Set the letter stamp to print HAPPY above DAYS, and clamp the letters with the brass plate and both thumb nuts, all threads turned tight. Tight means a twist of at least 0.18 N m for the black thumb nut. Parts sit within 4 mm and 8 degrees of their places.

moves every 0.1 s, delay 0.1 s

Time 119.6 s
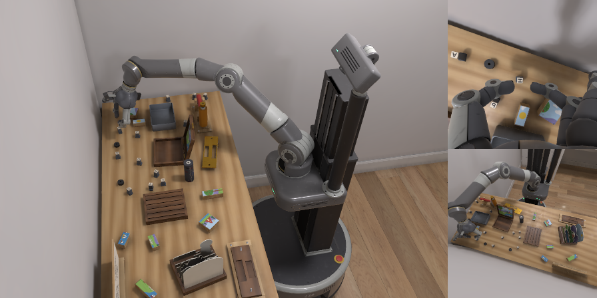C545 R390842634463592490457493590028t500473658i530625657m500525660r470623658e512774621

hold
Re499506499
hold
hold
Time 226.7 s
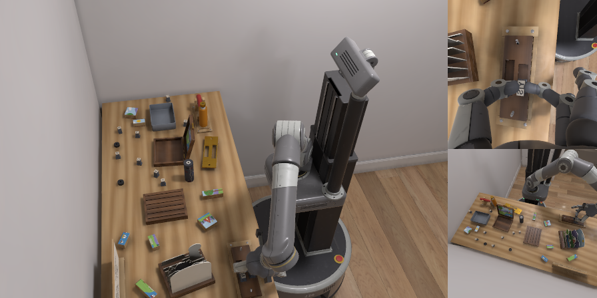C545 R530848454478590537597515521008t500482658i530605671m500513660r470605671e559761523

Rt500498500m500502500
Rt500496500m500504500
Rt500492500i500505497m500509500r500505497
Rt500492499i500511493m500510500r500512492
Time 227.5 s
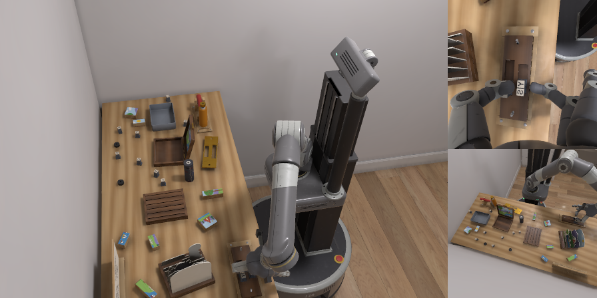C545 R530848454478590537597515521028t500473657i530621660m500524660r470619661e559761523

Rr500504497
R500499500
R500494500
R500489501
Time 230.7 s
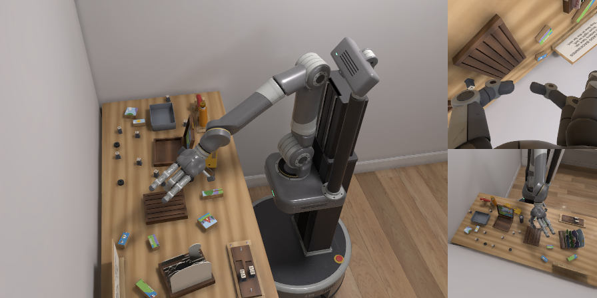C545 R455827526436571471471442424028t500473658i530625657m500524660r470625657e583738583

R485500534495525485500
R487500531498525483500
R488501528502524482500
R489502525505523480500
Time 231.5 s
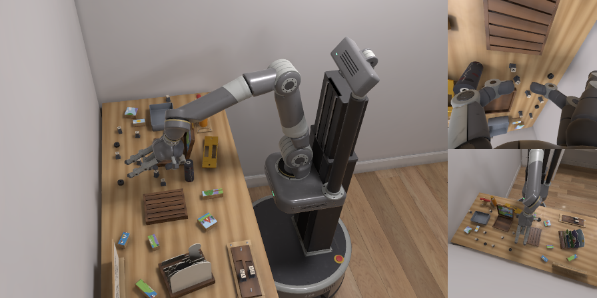C545 R446829551475596511407479471028t500473658i530625657m500524660r470624657e557741577

R495522510508510485500
R497526505505505491500
R500521503503502496500e486507491
R500514500
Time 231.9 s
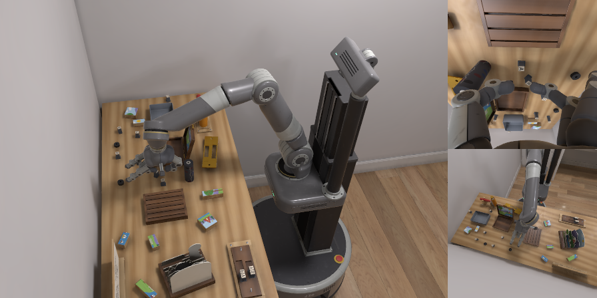C545 R445839556496597523401500484028t500473658i530625657m500524660r470624657e538747572

R501508499
R500505500
R500503500
R500503500
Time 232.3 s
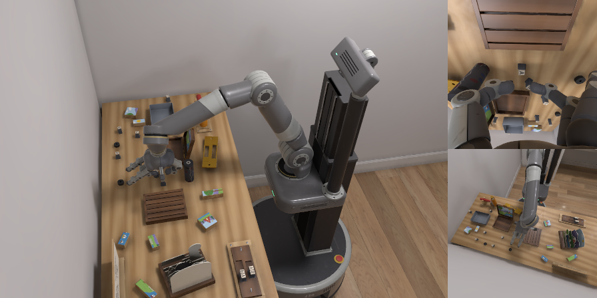C545 R445843556496597524401500483028t500473658i530625657m500524660r470624657e537748571

hold
hold
hold
R501507499500499500500t500501499m500498499
R501514499t500506498i500496504m500492497r500496503
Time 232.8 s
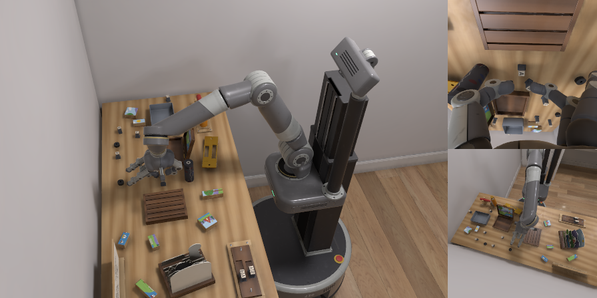C545 R445843556496597524401500483028t500473658i530625657m500524660r470624657e537748571

R501517499500499500500t500502499i500499501m500497499r500499500
R501516500t500506498i500496503m500491497r500496504
R500512500t500500501i500501499m500499500r500502498
R500509500t500504499i500497502m500493498r500496503
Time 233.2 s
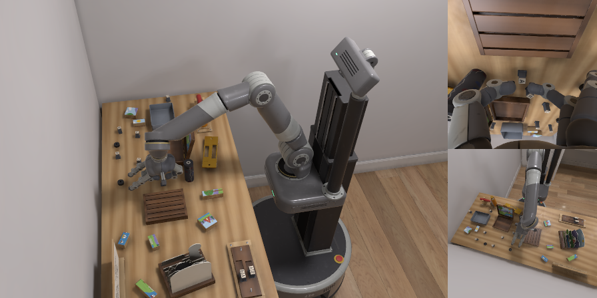C545 R445850555496597524402500482020t500476657i530623659m500519658r470622659e535749570

Rt500499502i500503497m500505503r500502498
hold
Rt500498501r500505495
Rr500505496
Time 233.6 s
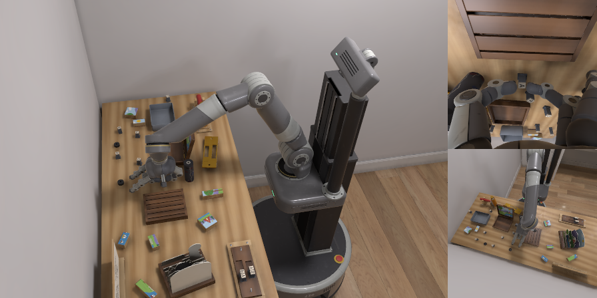C545 R445852555496597524402500482018t500478658i530623658m500519659r470620662e535749570

Rt500505500m500496500r500504496
R500500500t500506500m500495500
Rm500495500
Rt500504500m500495500
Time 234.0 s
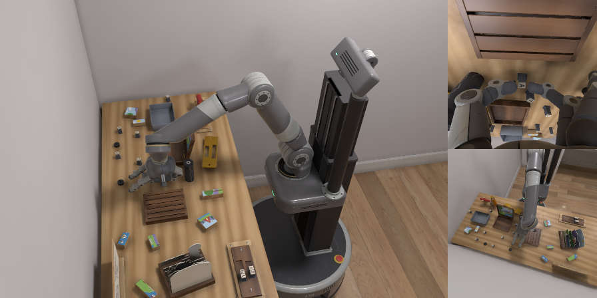C545 R445852555496597524402500482016t500480658i530624657m500519660r470621661e535749570

Rt500503500m500495500
Rt500503500m500495500
Rt500504500m500495500
Rt500500498i500499501m500498498r500504497
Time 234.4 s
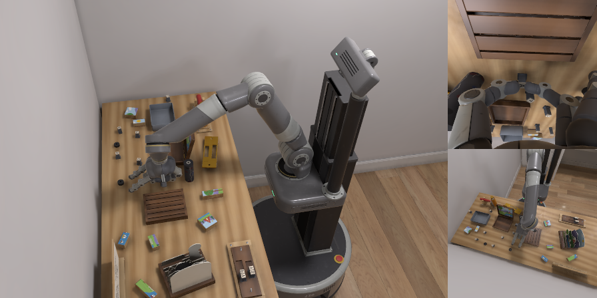C545 R445852555496597524402500482008t500483659i530624657m500514661r470620661e535749570

Rt500501498i500495504m500496497r500500499
R500499500i500494505r500497502
R500496500t500504498i500493506m500495498r500494505
R500493500i500493505r500492506
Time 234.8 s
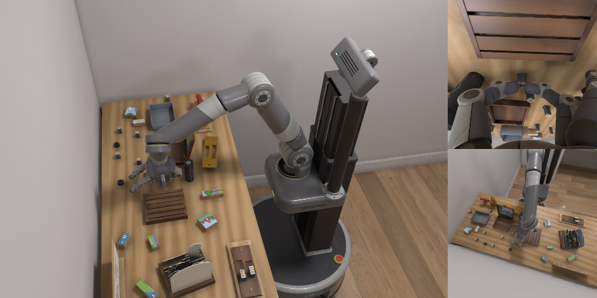C545 R445852555496597524402500482008t500482658i530620660m500513660r470619661e535749570

R500490500i500493505r500492506
R501482498499499501500i500492505
R502473494498498504500r500495503
R506471486493498511500i500495503r500496503
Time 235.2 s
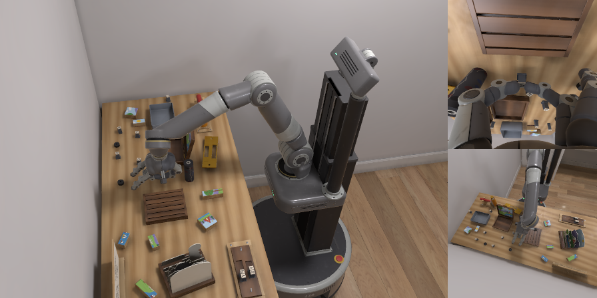C545 R445845555494597523402498481008t500483658i530611667m500514660r470611668e537748571

R509475477488497518500
R513480472485497522500t500503499i500497502r500497502
R515486467483497523500i500498502r500499500
R518489460480497522500
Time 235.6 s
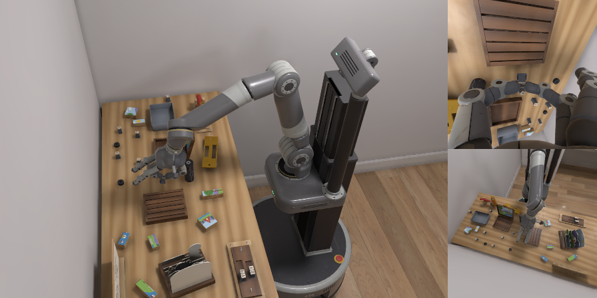C545 R449835543466594504407468480008t500483658i530608669m500514660r470607670e556741575

R521491455478496520500i500498502r500499500
R525492452478496516500
R529493450480496512500
R531494451483496506500
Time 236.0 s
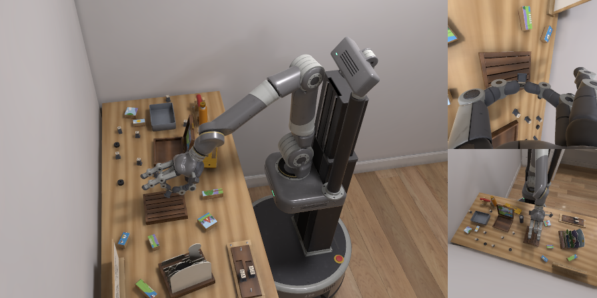C545 R458831523443578475421439491007t500483659i530606671m500513660r470606671e577738580

R532495451486496501500
R534495452489496498500
R537495453491496496500
R539495454491496495500
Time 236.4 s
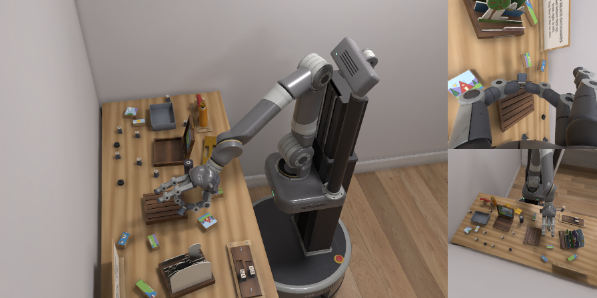C545 R473828501443570458423437499007t500483659i530605671m500513660r470606671e585738582

R541495456492496494500
R544495459495496493500
R545495461498496491500
R547495462505497488500
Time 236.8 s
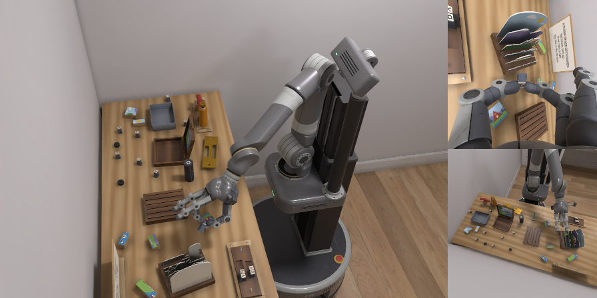C545 R492826482452571448417444500007t500483659i530605671m500513660r470606671e588738582

R547496465511499486500
R541498471516501487500
R535499477520502489500
R529500480521502491500
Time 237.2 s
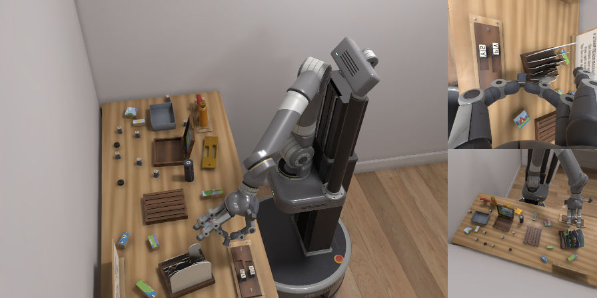C545 R512825468467587463408462491007t500483659i530605671m500513660r470606671e584738577

R525502483522503493500
R522504486522503494500
R520508487523503496500
R519513488524503497500
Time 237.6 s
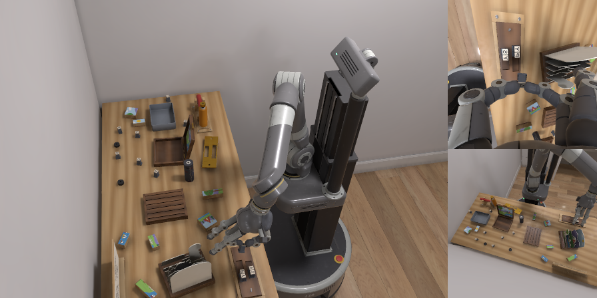C545 R523826462476597494404475485007t500483659i530605671m500513660r470606671e561741564

R515520491520502497500
R510525495514500498500
R505521498507499500500
R502514499
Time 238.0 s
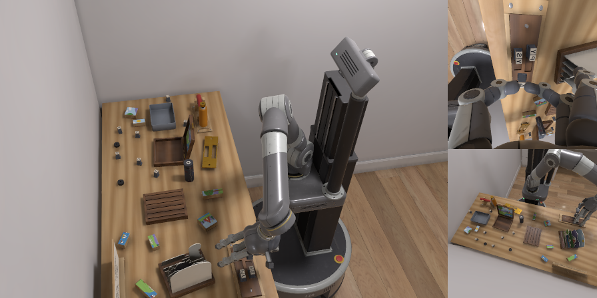C545 R529835459479596520403483482007t500483659i530605671m500513660r470606671e549751544

R499508501
R499505501
R500504500
R500503500
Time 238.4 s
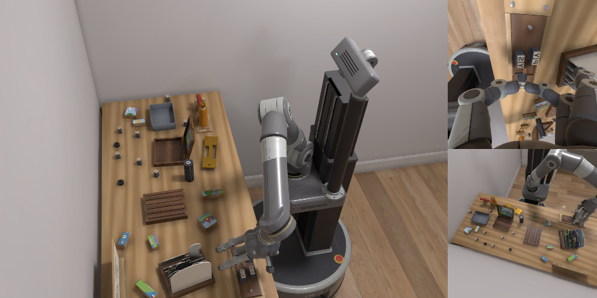C545 R529838459479596520403482481007t500483659i530605671m500513660r470606671e548752542

R500502500
hold
hold
R500506500499500498500
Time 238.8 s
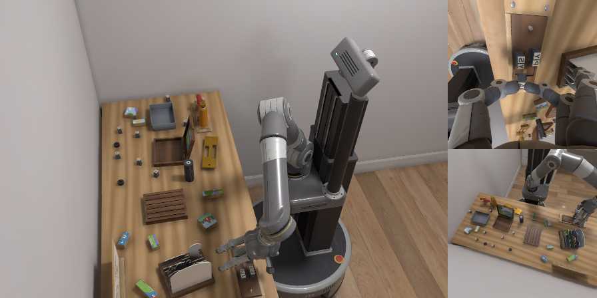C545 R529839459479596520403482481007t500483659i530605671m500513660r470606671e548752541

R500513500498500497500
R499514500
R500511500
R501508500
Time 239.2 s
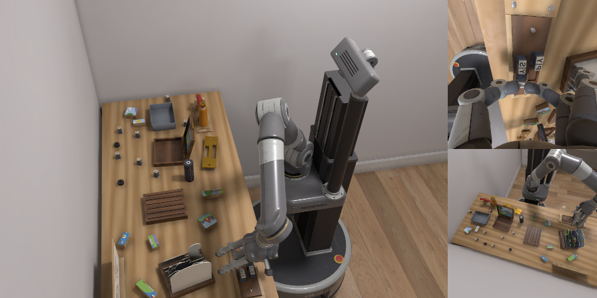C545 R529844459481596519403485482007t500483659i530605671m500513660r470606671e546753542

R500506500
R500504500
R501503500
R501501499
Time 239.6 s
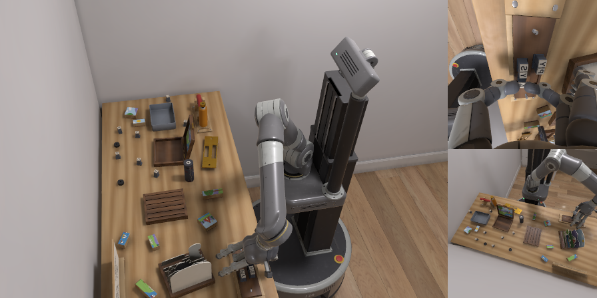C545 R529846459481596519403485482007t500483659i530605671m500513660r470606671e545754541

R502501499
R501501499
R501501499
R500501500500500498500
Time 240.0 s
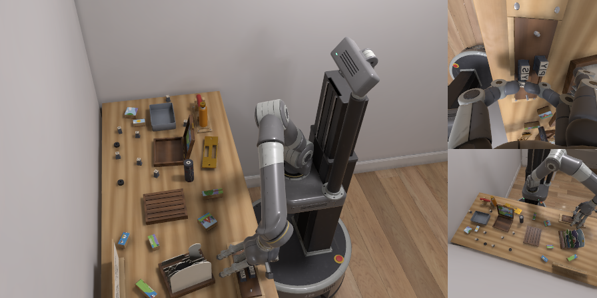C545 R530847458481596518403485482007t500483659i530605671m500513660r470606671e545754541

R498502500501500496500
R496502500501500493500
R497502499501500492500
R498501500501500495500
